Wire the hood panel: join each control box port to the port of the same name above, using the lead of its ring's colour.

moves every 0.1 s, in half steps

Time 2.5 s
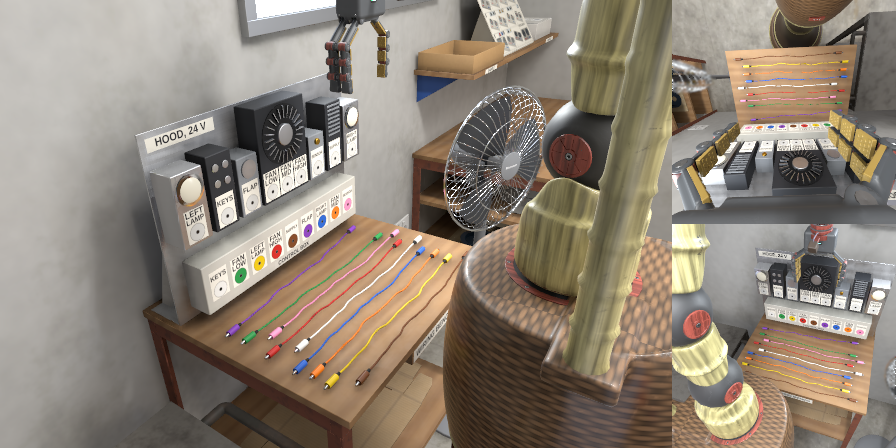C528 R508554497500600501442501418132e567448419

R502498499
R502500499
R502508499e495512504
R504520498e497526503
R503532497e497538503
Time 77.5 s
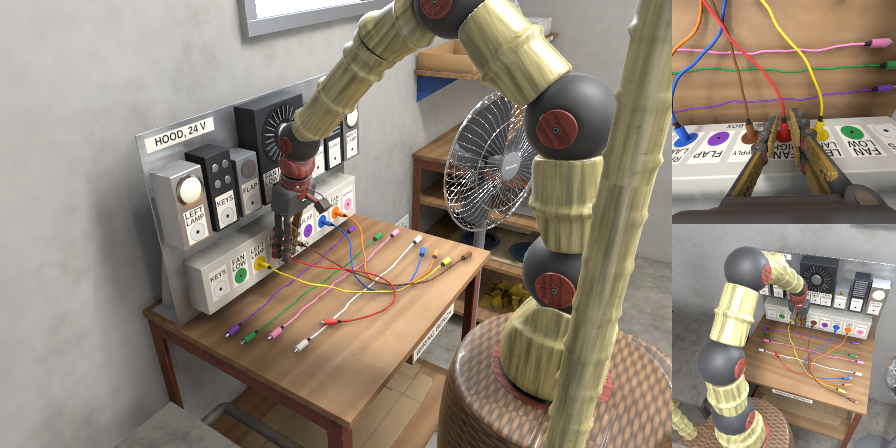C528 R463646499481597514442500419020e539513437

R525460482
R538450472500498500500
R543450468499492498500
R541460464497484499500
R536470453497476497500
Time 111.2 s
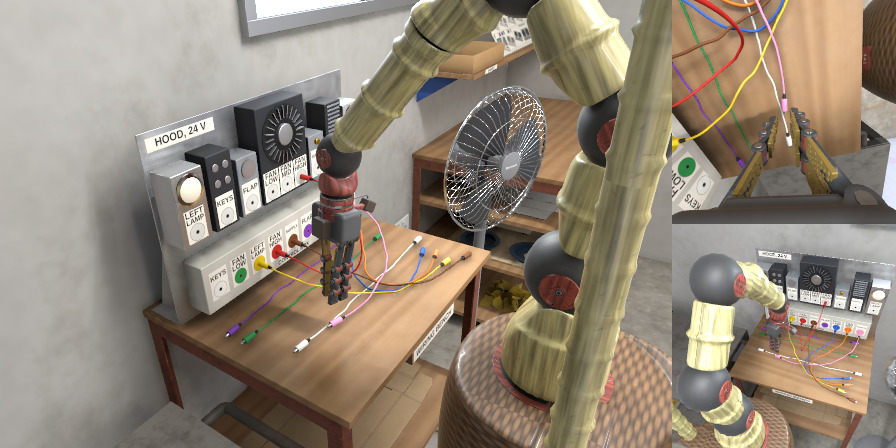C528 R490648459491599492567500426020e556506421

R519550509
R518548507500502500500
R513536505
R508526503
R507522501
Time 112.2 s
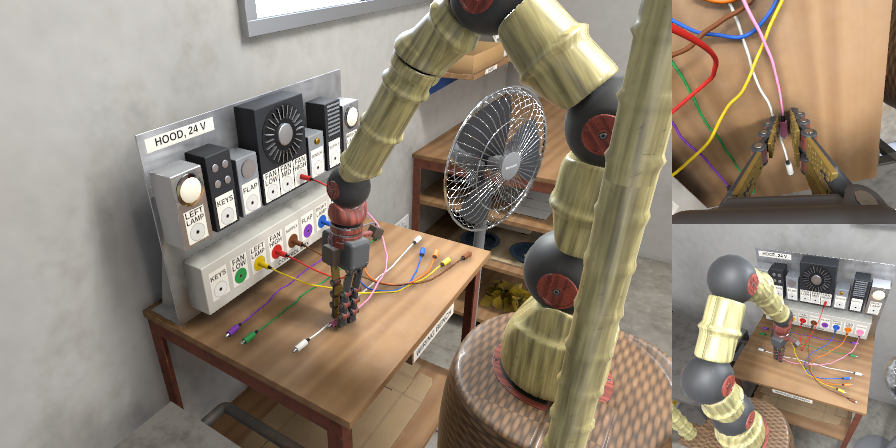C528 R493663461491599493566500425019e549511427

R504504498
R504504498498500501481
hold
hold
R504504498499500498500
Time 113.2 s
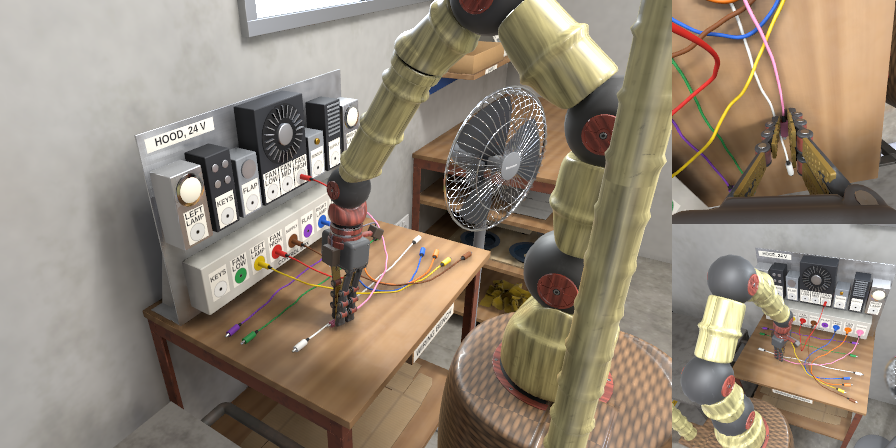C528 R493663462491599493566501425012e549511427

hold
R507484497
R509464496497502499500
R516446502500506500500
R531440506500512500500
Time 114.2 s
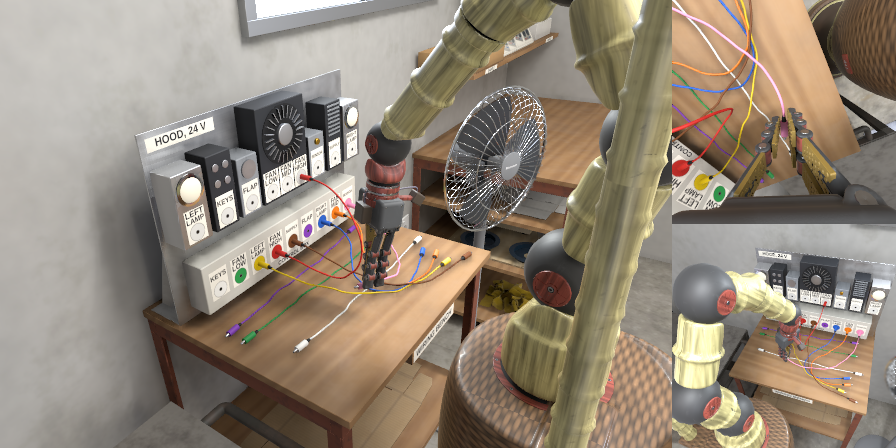C528 R510641465486599494542500409011e571502412

R535428539500538500500
R517432558499538498500
R505438570500540500500
R497442582500540500500
R493444587501538502500
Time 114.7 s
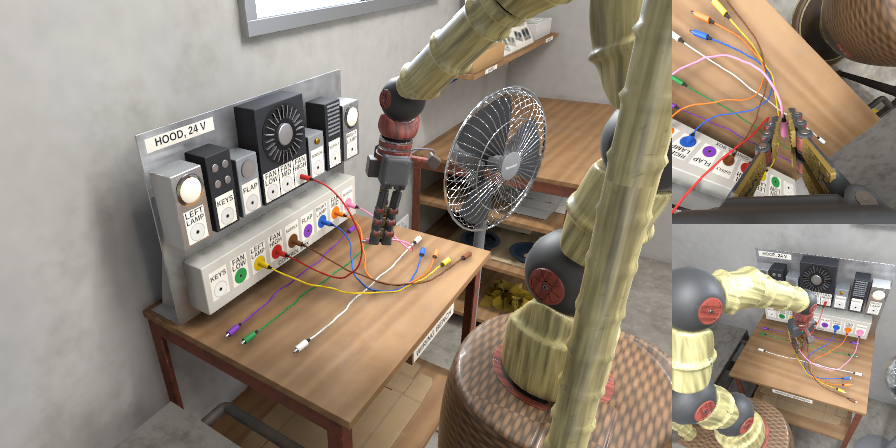C528 R514625480484599499508500400011e575499409

R491444587501538502500
R490446590501538502500
R490446590501538502500
R489448588502538504500
R485452585503538503500
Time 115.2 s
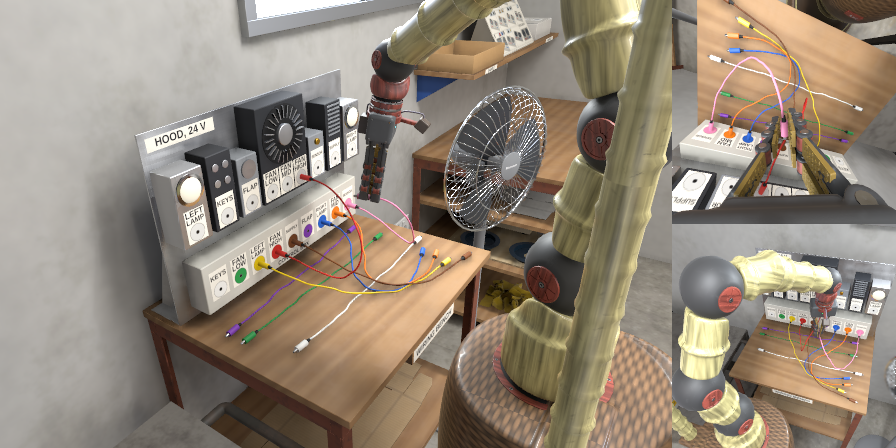C528 R511611503483598504474499404011e571499419

R481456585503538501500
R473470578503536501500
R467484569503532501500
R455506557503526501500
R445518549503520503500
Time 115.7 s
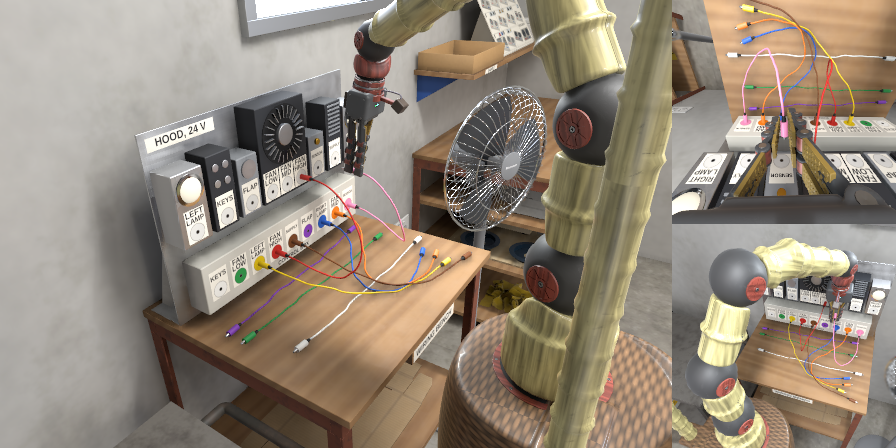C528 R503605523485598510446500416011e563501431

R447522539
R458514529501504502500
R472506517
R483500510
R491498504
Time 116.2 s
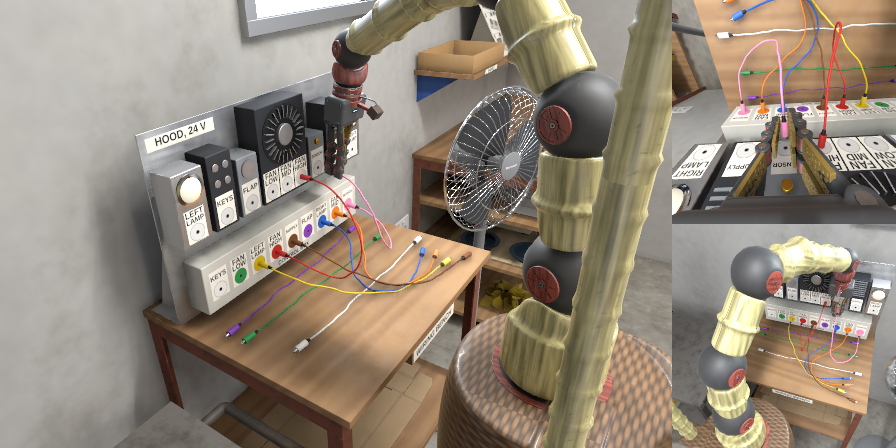C528 R493610531484598511442500419011e557505440

R495498502
R496498502
hold
R499496498
hold
R501496497
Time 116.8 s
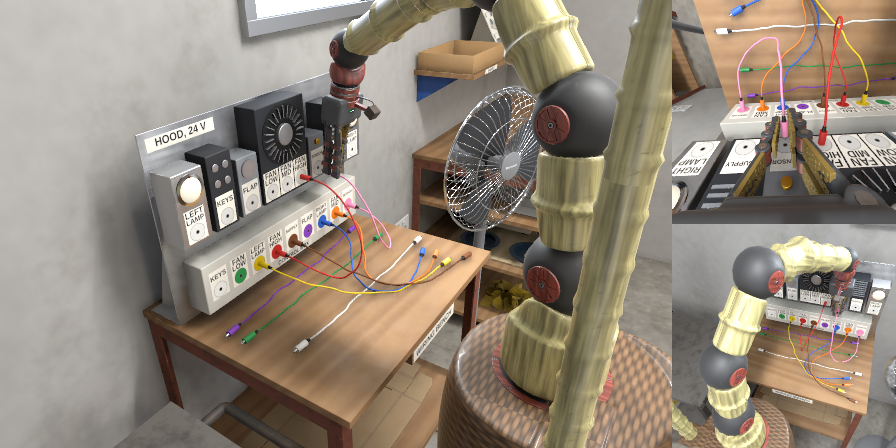C528 R492610532484598511442500419011e556506441

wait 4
R500498496
hold
hold
hold
R496494502
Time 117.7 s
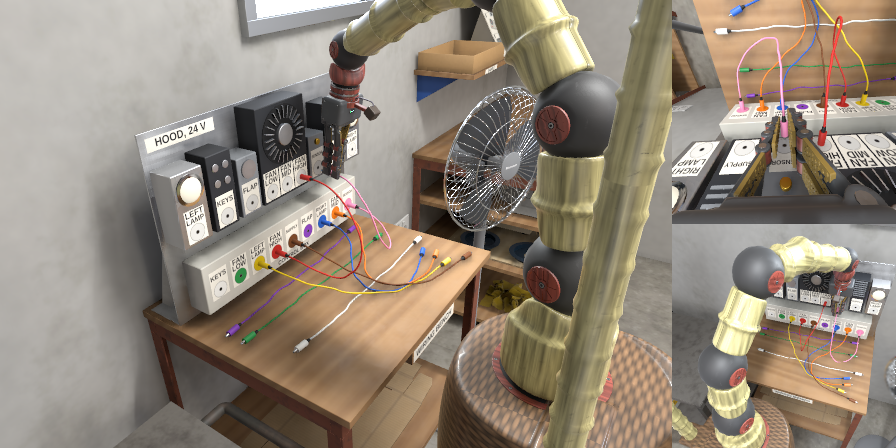C528 R492610532484598511442500419011e556506441

R493494503
R489496505
R491498504
R492498506
R494496505503500501500
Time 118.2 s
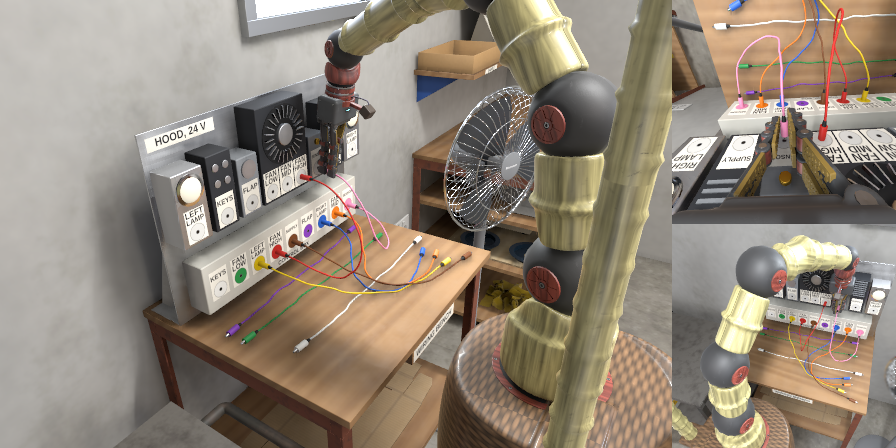C528 R489610533484598511442499419011e554507443

R492494506
R486490508503500503500
R483490510
R483488510502500505500
R480488513505500506500
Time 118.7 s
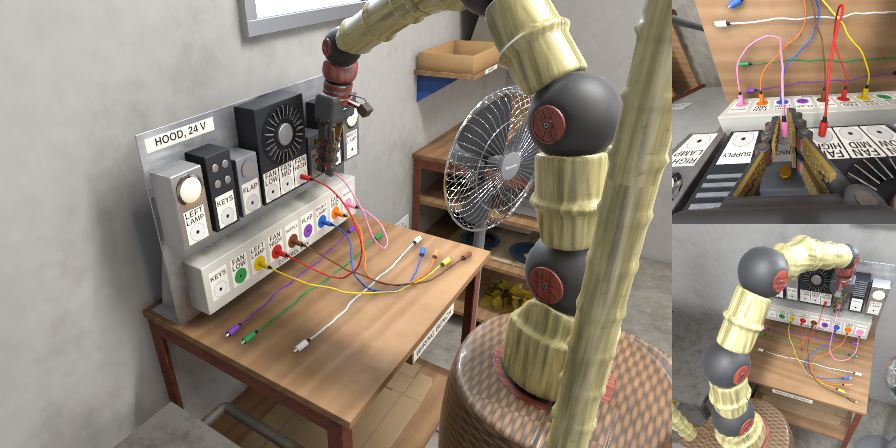C528 R488609534484598511442499419012e553507444

R476488515508500508500
R481492511
hold
hold
R495494502
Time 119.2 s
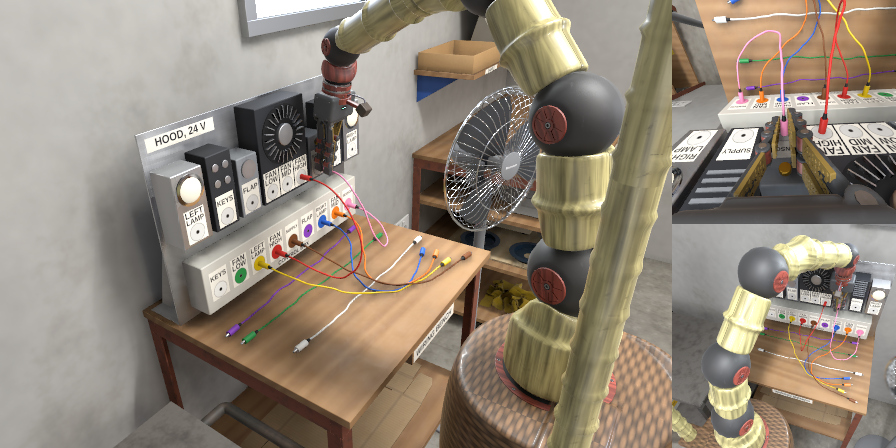C528 R487608535484598512442500419011e552508445

R503496497505500506510
R505496496502500505508
hold
hold
R506492493
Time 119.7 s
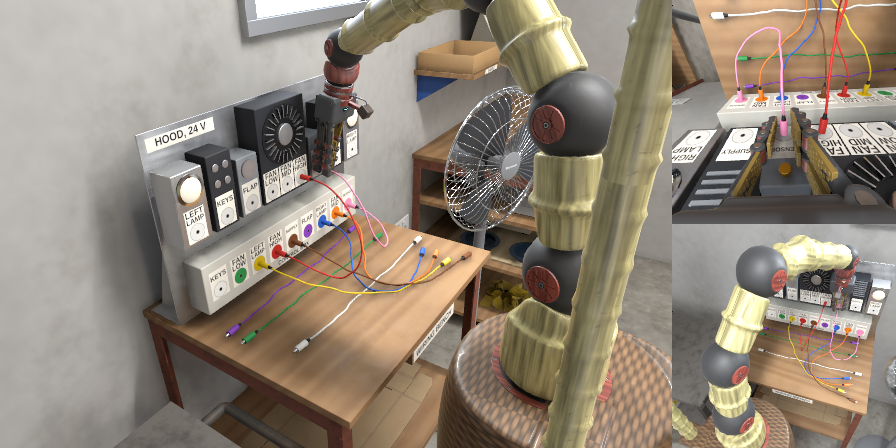C528 R487609535481597513442500418022e554507442

R509484491
R513476490
R523462483
R534452474
R536452467500494500500
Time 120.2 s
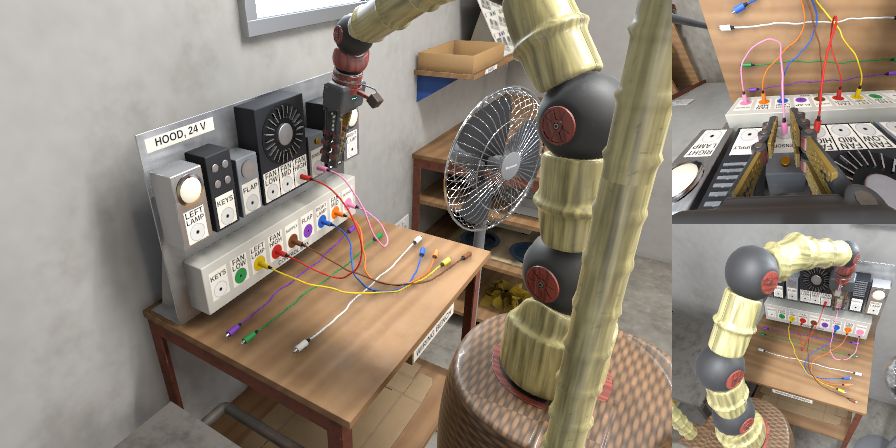C528 R493601531481597513442500418020e559503437

R526462464500488500500
R501478458499482498500
R477488449498476496500
R459496437500468496500
R449498429501462497500
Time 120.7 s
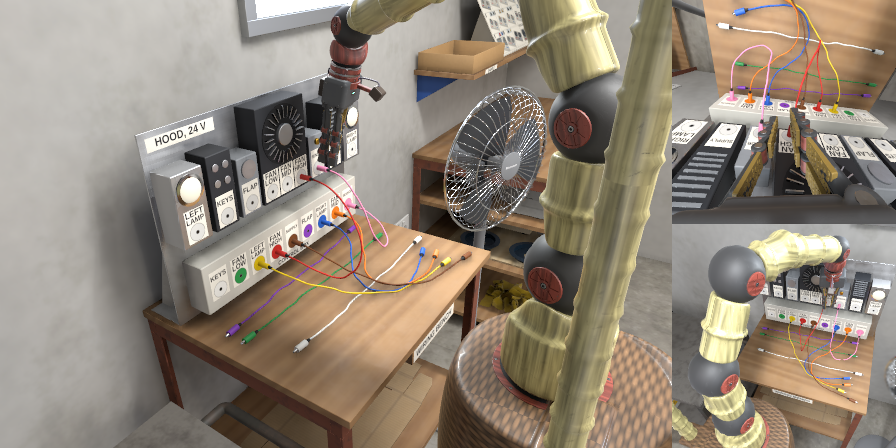C528 R489597518480598509461501408020e561501430

R443500422499462498500
R442500423499462498500
R440500424499462498500
R441500426499462498500
R441504426499462498500
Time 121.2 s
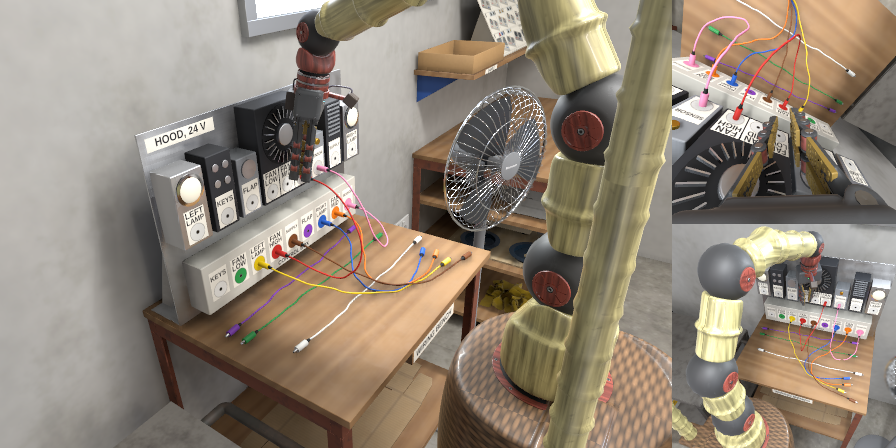C528 R473598498481598503495502400020e558500425

R441508428499460498500
R445518430499460498500
R448530433499462498500
R453544438499462498500
R454554442499462498500
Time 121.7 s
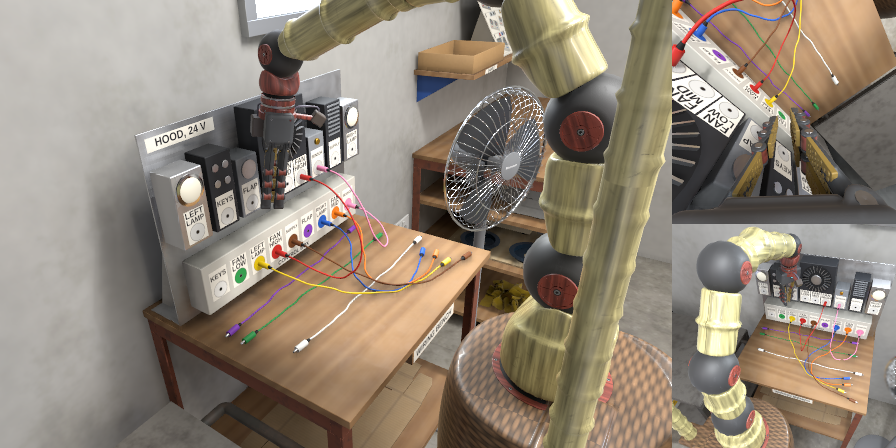C528 R459606481484599497530502405020e551502425

R456558445502462499500
R456560445502462499500
R458560444500462500500
R458562444500462500500
R456560445502462499500
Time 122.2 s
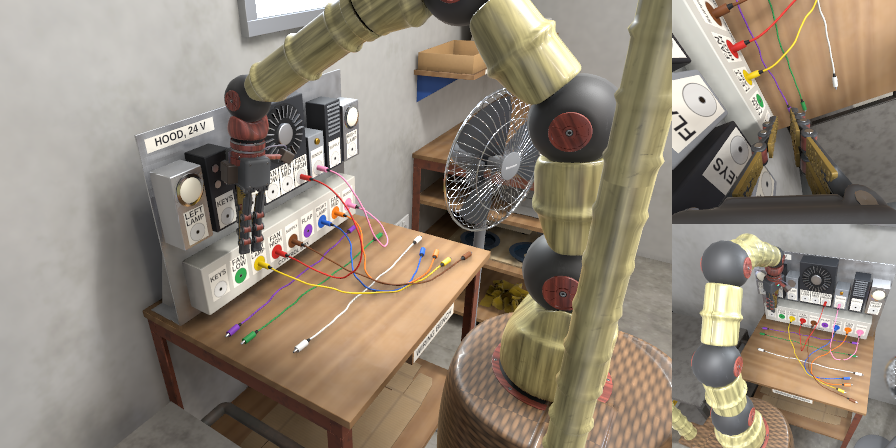C528 R447623466488599493560502420020e540507426

R456560445502462499500
R459560446503464501500
R462558449501464502500
R474554461501470502500
R484552479501476502500
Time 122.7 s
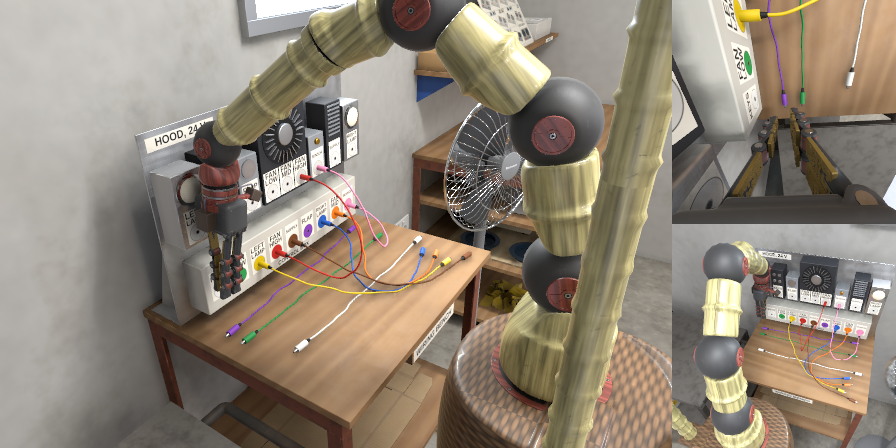C528 R436639454491599492582503442020e527514425

R494540492501484502500
R500526500
R504510500500498500500
hold
hold
hold
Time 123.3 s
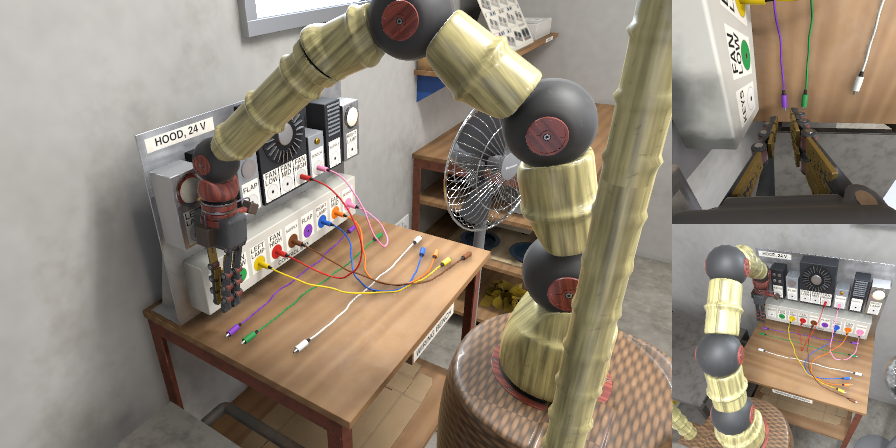C528 R436645453492599492585503447020e523517426

hold
hold
R504496505
hold
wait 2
R504510505
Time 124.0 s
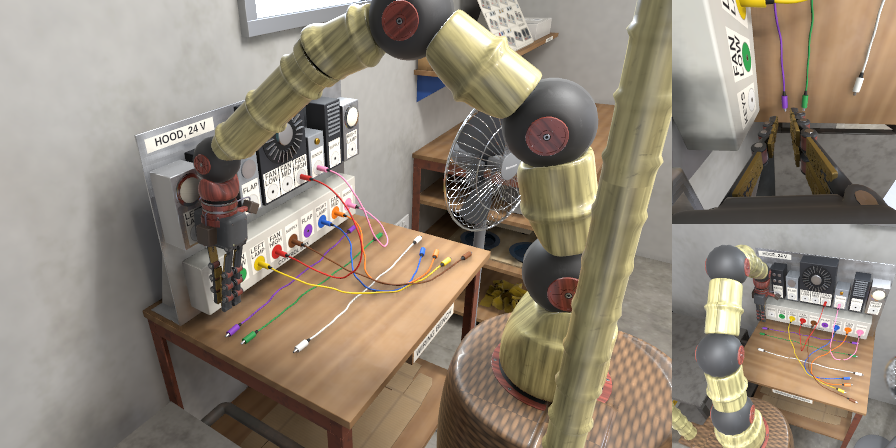C528 R436645454492599492585503447020e523517426

R507524510
R512542517
R513550518500498500500
R514548516
R509538511
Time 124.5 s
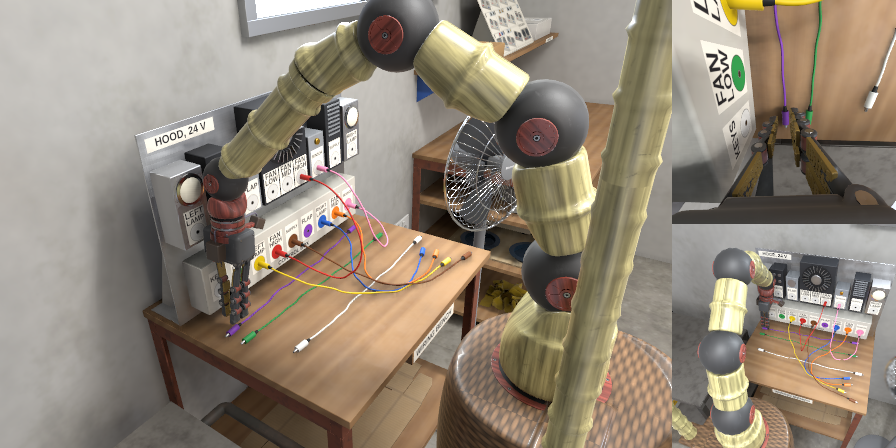C528 R438656458492599492585502448020e520522430

R510528507
R506522504
R503516503
R503514503
R503512503
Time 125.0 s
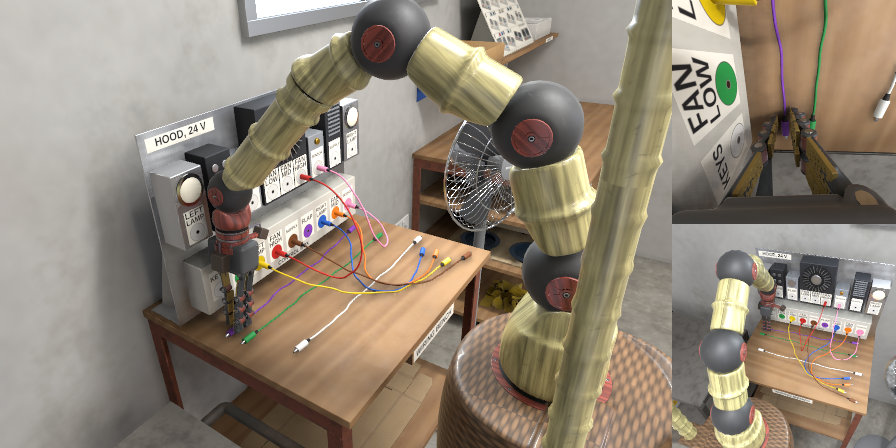C528 R439662458492599492585502448020e517525431

R503510501
R503504501
R503502501500500500480
hold
hold
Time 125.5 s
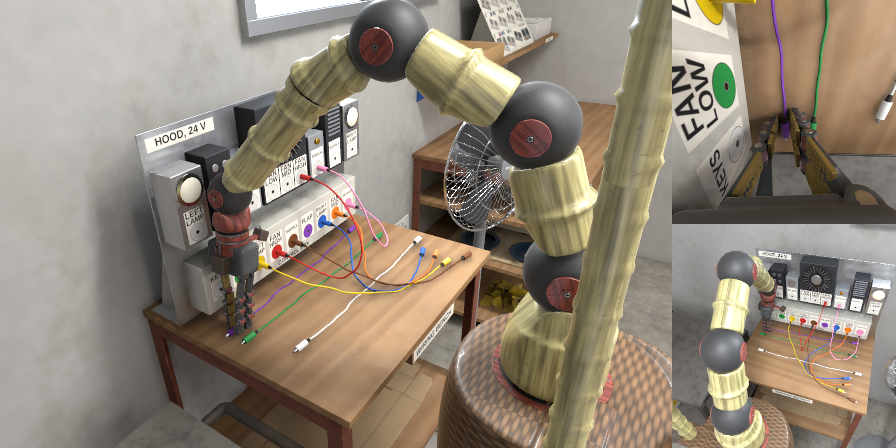C528 R439663459493599492585502448020e516526432

hold
hold
hold
hold
hold
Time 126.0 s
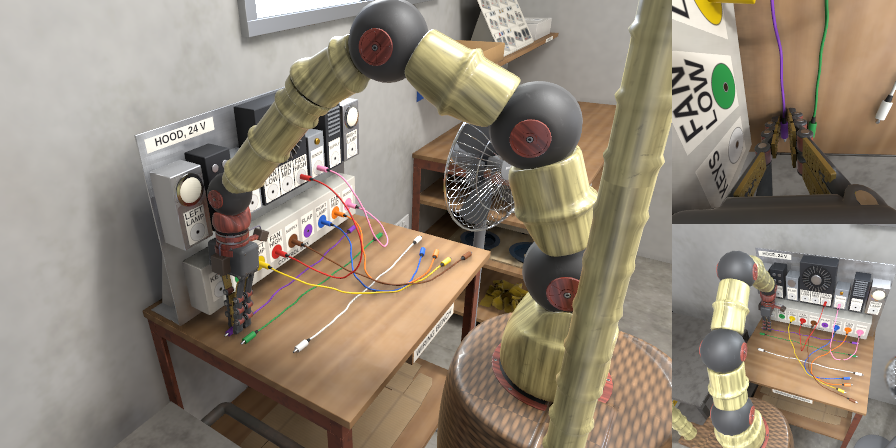C528 R439663459493599492585502448012e516526432

hold
hold
hold
hold
R504482498
R505460498
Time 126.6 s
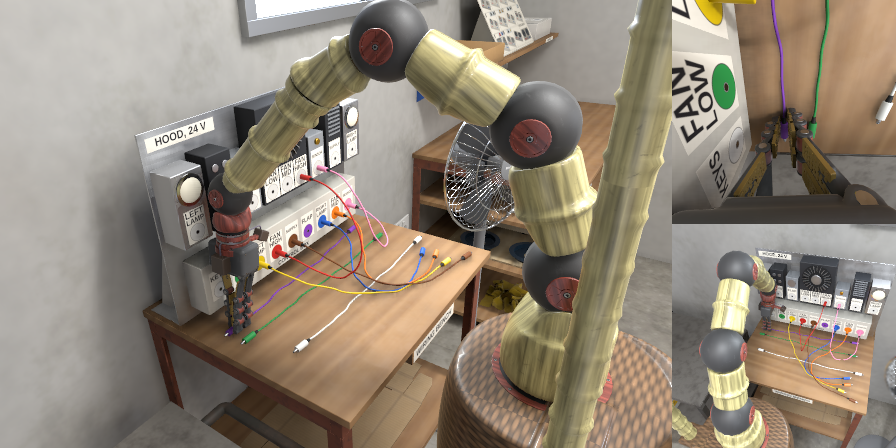C528 R439663459492599492585502448011e517525432

R511430491
R520412480
R529400467500504500500
R536400458501508497500
R540398452502510495500
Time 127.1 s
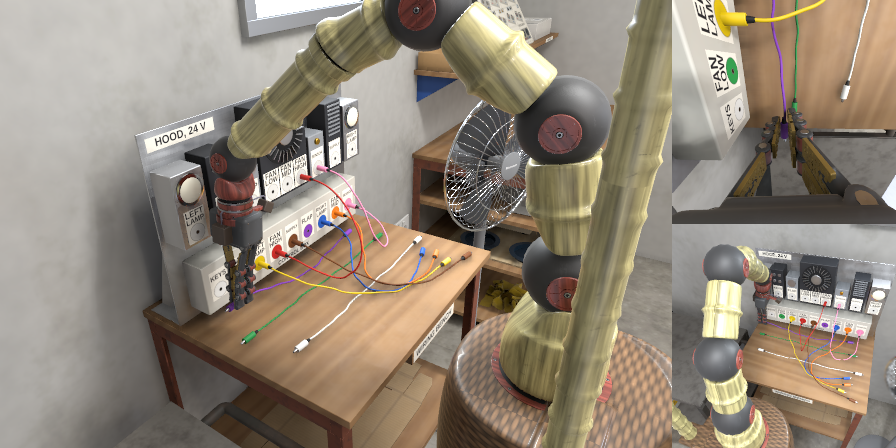C528 R444642452491599493584503445011e530513424

R540398452504510494500
R538398452504512494500
R539400454504512494500
R541398453504512494500
R542400453503512492500
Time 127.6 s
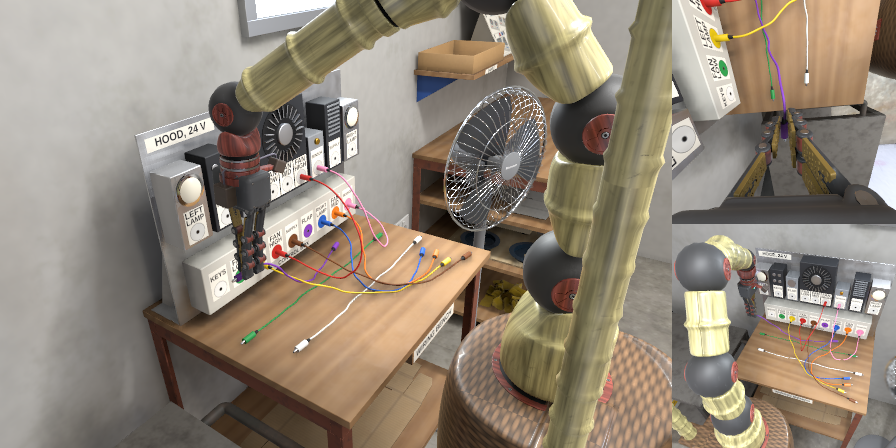C528 R454616440495600498578503437011e548502413

R546402451503512492500
R551404451502514495500
R554406450502514495500
R559408450503512492500
R557412451503512492500
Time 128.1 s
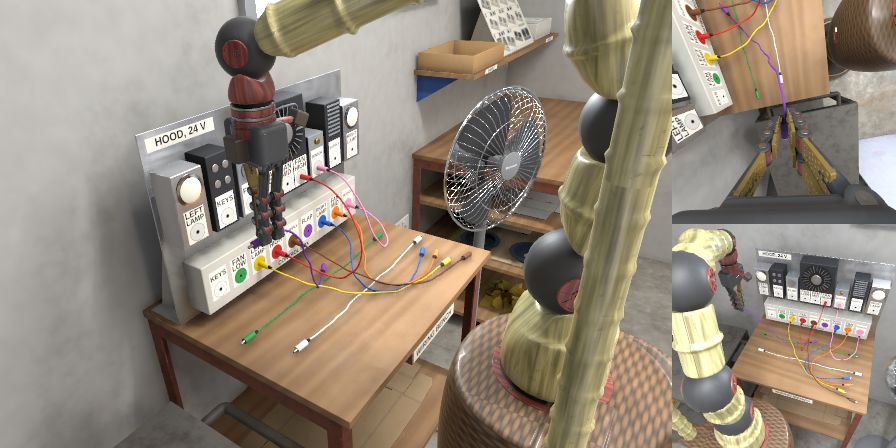C528 R467592427499600502570502429011e567497406

R554416454501512493500
R551422458502510495500
R548428461502510495500
R543434463502510495500
R540440467501508493500
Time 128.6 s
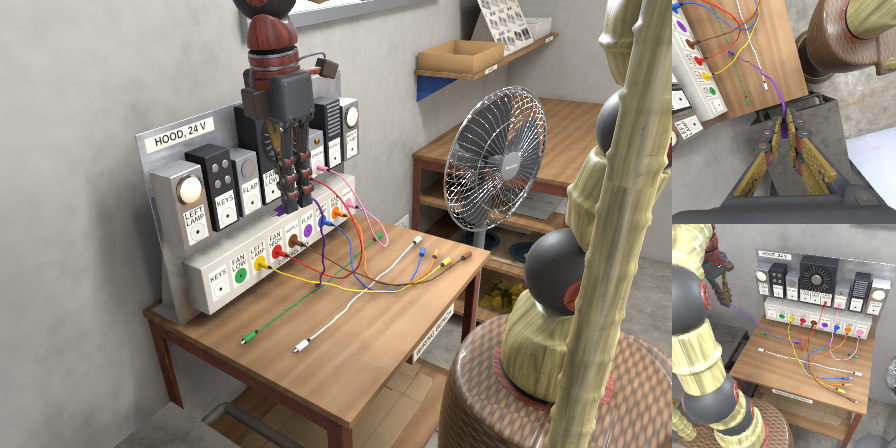C528 R479573416503600505563502422011e581495403

R536446473500506496500
R533452476500506496500
R530456480501508497500
R528460485501508497500
R529468500502510499500
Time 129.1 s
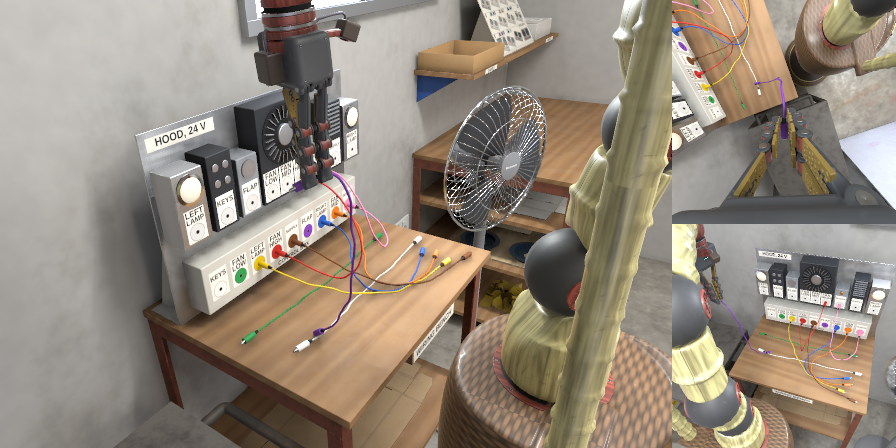C528 R487562410506600506558501419011e587494403

R526476519503514501500
R519496548504518505500
R514512575505522506500
R510526596506524508500
R506530607509526509500
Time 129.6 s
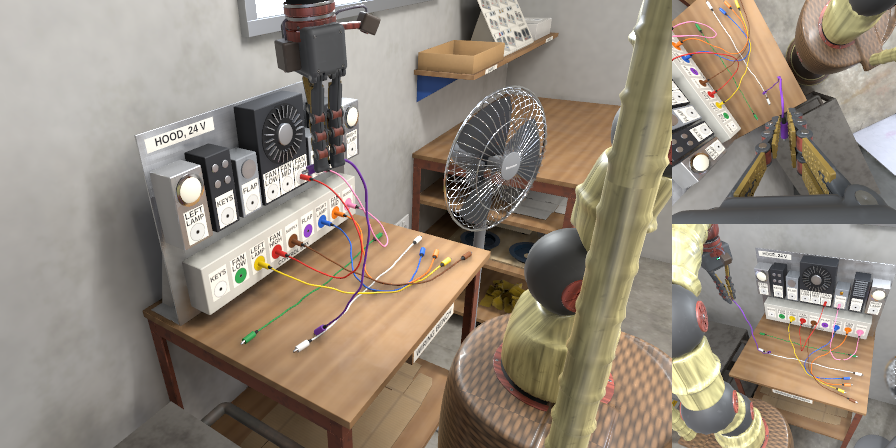C528 R491562424503600507543505410011e592495401

R506536611511526510500
R504536612511526510500
R506534611513524510500
R506534611513524510500
R506536611513526510500
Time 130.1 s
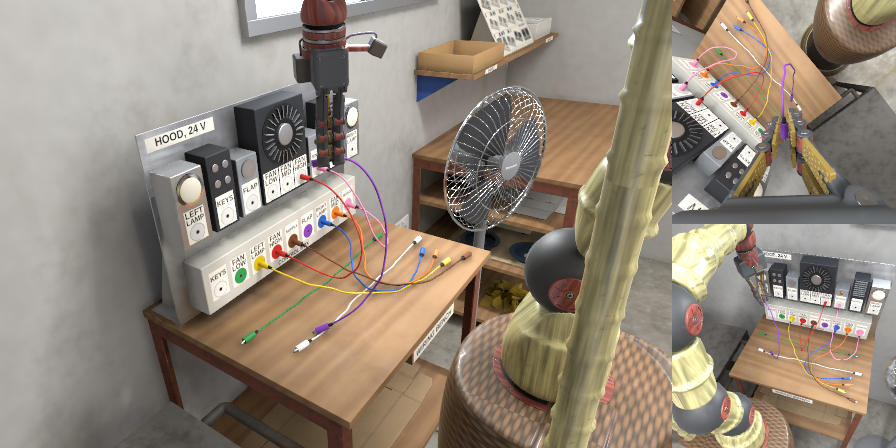C528 R492572453498599515521515403011e588495399

R504536612513526510500
R504536612515524509500
R504534612514524507500
R503534610514526507500
R503536610516526506500
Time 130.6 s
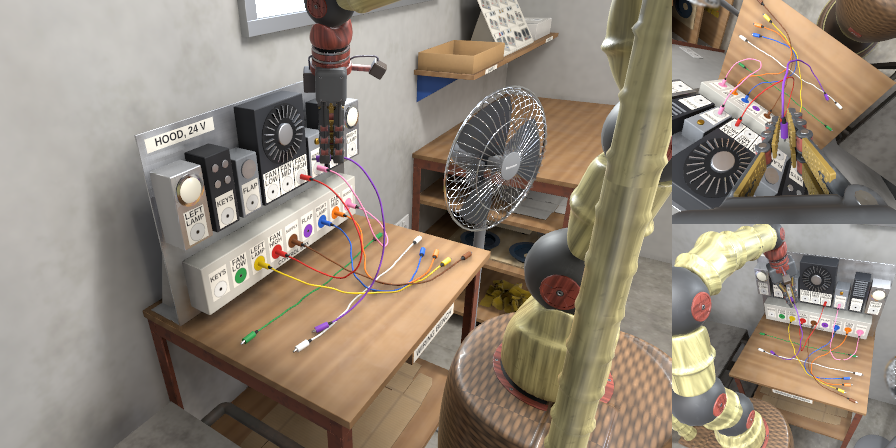C528 R492581482496597525497525403011e578496404

R503544606516524506500
R503548595515524504500
R503564571515524504500
R500582544515524504500
R496598521515524504500
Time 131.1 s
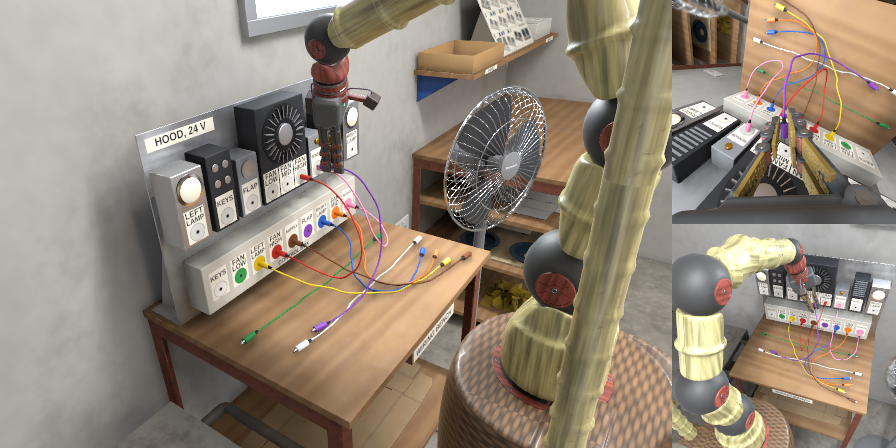C528 R492597503499593537475536410011e568498413

R492608508514524502500
R491614504513522501500
R491614504513522501500
R491612509513522501500
R490608513513520501500
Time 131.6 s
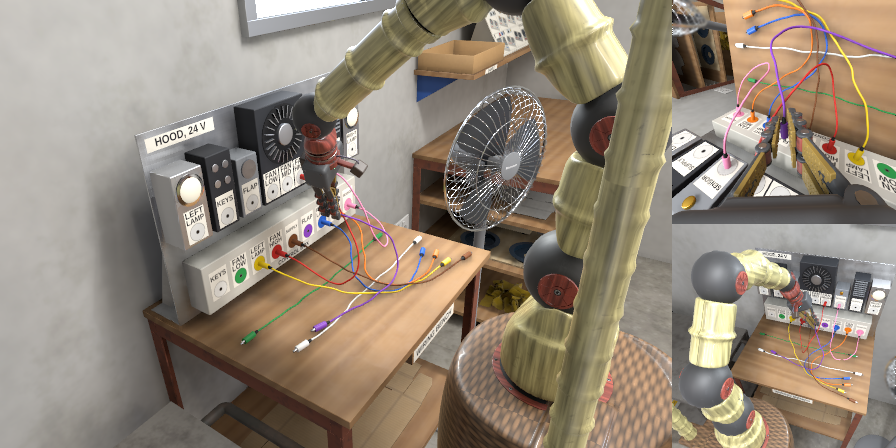C528 R489626506508588547457546422011e554506422

R491600528511518500500
R489588544509514500500
R486564548
R485542540
R484518527
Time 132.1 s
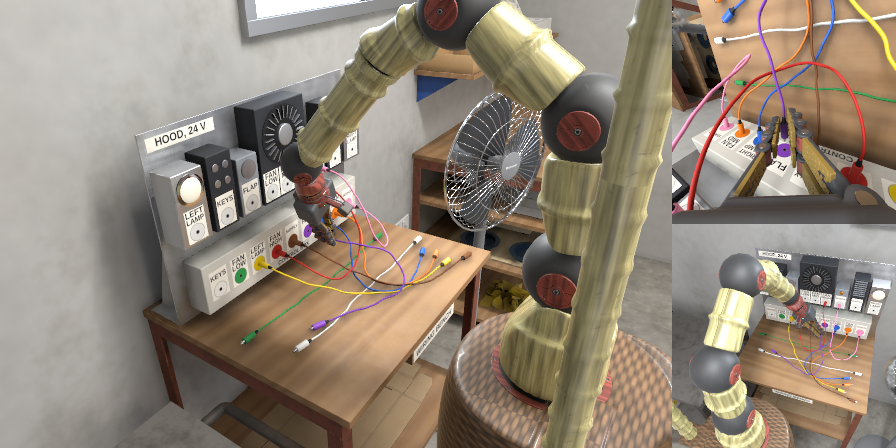C528 R486646516513585551450550430011e539517434

R488508516
R489500509
R494500505
R495498504
hold
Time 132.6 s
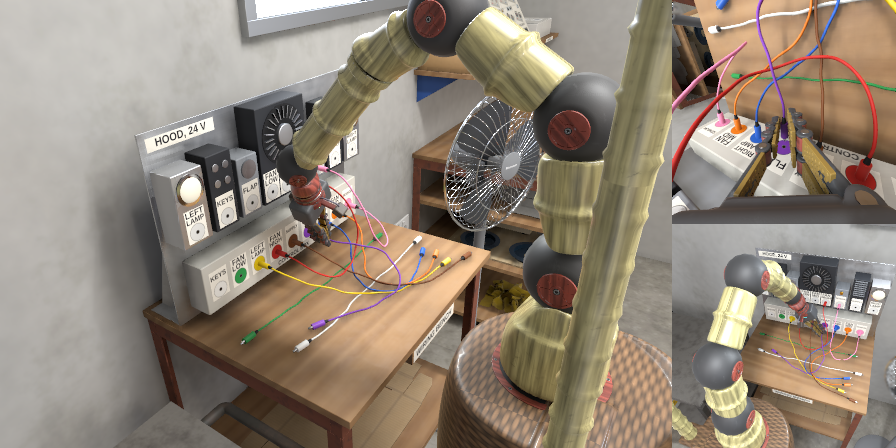C528 R483648519513585551450550429011e537519436

hold
hold
hold
hold
R501498497
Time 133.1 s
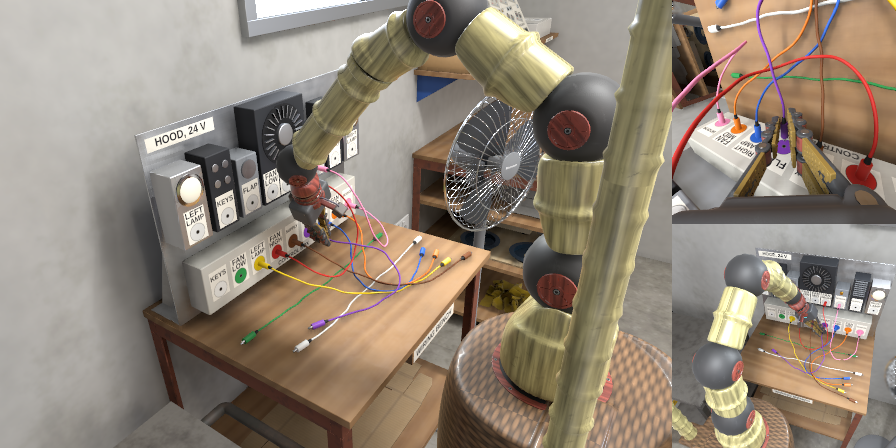C528 R483648519513585551450550429011e536519436

hold
hold
hold
R498496505
R495496509
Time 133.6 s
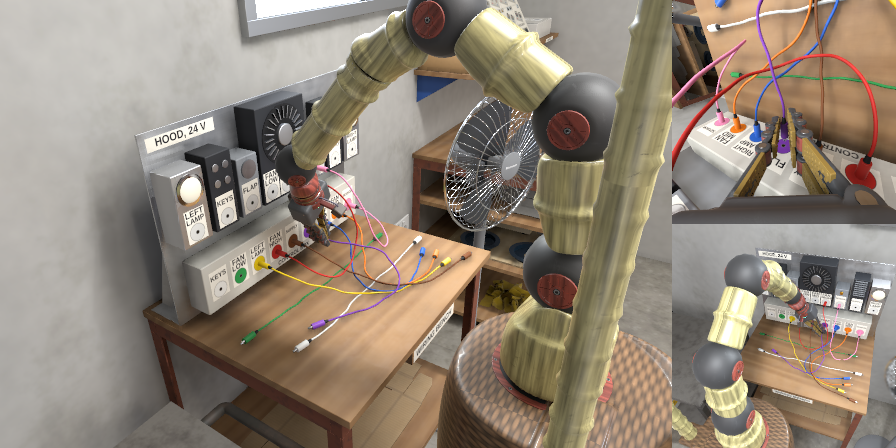C528 R482648519513585551450550429011e536519436

R493496510
R492496508
R492496506
R492496506
R492494506501500502500
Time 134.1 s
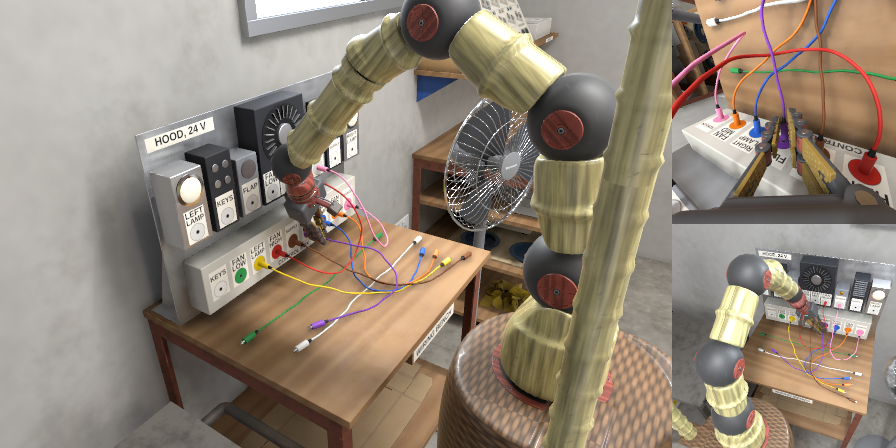C528 R480648521513585551450550430011e534520438

R488492508
R484490507502498504500
R483490505502496505500
R480488509
R476488511505494506500
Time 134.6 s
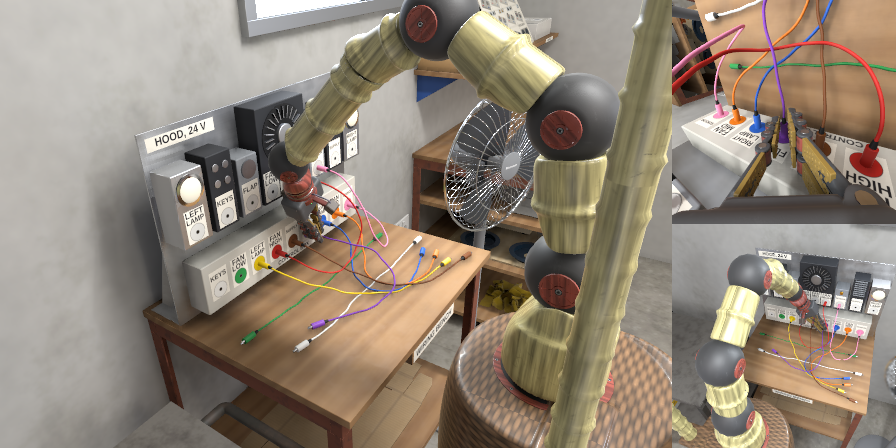C528 R478647522513585551449550430011e534520438

hold
R480492509
hold
hold
R493494503
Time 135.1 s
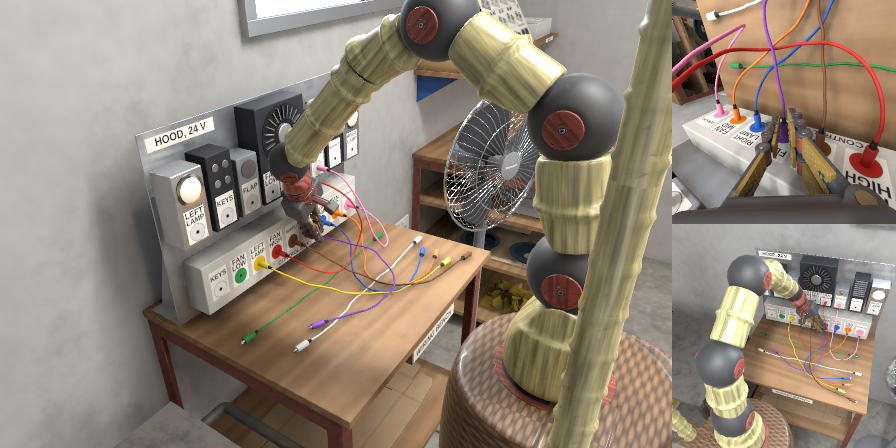C528 R478647522512584552450551430011e533521438

R504496498502496505510
R505496498502498505508
hold
hold
hold
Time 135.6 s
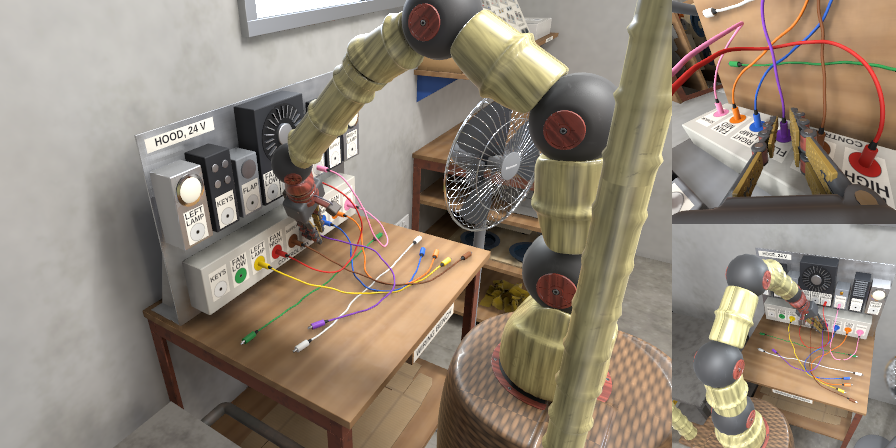C528 R478647522510584553449550430020e535520437

hold
R504494498
R503488492
R506480484
R516466467
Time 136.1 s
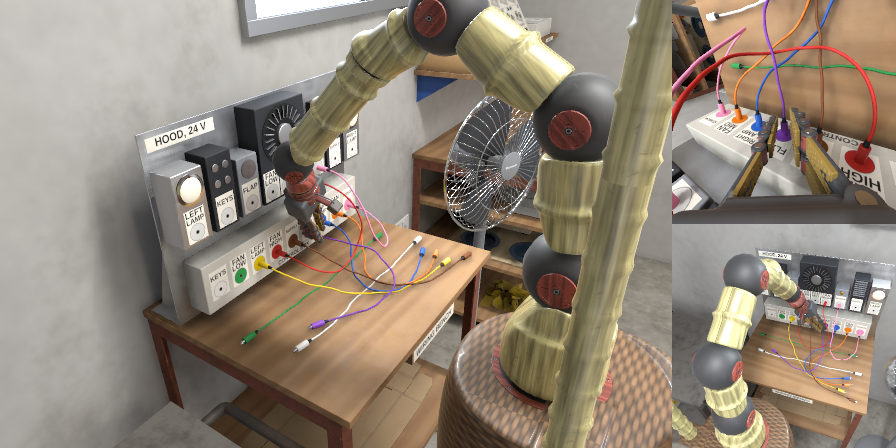C528 R479644519509584553449550430020e537518435

R524454456498498501500
R530448454496492502500
R528446464495486502500
R521434478490478502500
R511418491488472503500
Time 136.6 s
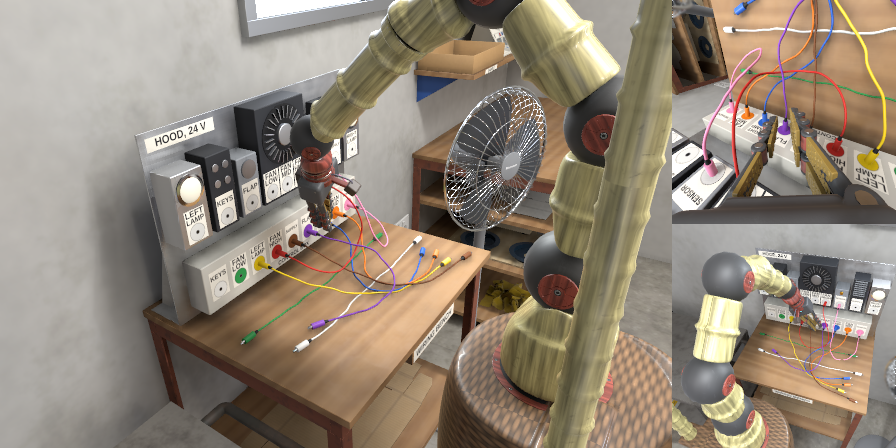C528 R485630510501586550458546422020e550509425

R509406500486470502500
R506400504484468503500
R505400502484466503500
R504408498486466502500
R504428489487468499500
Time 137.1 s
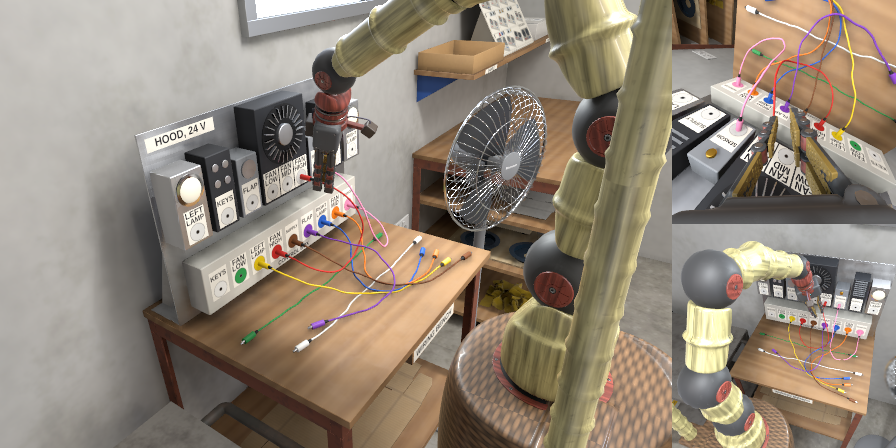C528 R486606509487592537483534408020e564499418

R501450478487468499500
R499480454486468498500
R502504436486468498500
R502522420485466496500
R502530416485466496500
